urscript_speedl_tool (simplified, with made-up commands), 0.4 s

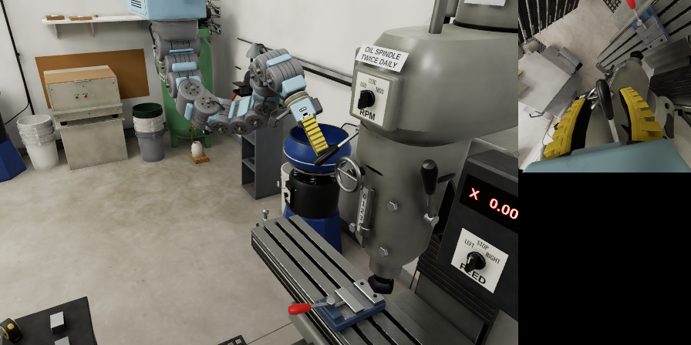R 163 403 872, 42 73 -54, 16 53 83, 50. Base. Camera 1869, 0 47 88, 100 -1 0

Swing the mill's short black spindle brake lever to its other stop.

speedl(in_tool([0.000, 0.000, 0.050, 0.00, -0.01, 0.01]), a=5)
rq_move(117)
set_base([0.000, 0.000, 0.000])
